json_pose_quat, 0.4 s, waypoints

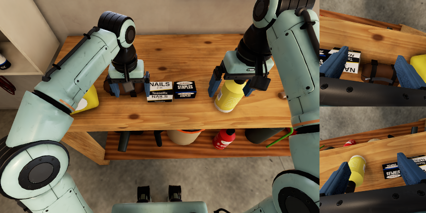R 297 -209 1189, 0 0 -100, 0 100 0, 94. L 353 85 1118, 0 0 -100, 0 100 0, 94. Camera 25 -2 1540, 53 -1 -85, -2 -100 0
{"right": {"position": [0.297, -0.209, 1.189], "rotation": [0.000, 0.000, 1.000, 0.000], "gripper": 0.094}, "left": {"position": [0.353, 0.085, 1.118], "rotation": [0.000, 0.000, 1.000, 0.000], "gripper": 0.094}}

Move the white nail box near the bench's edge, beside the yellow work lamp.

{"left": {"position": [0.364, 0.079, 1.109], "rotation": [-0.011, -0.073, 0.997, -0.013]}}
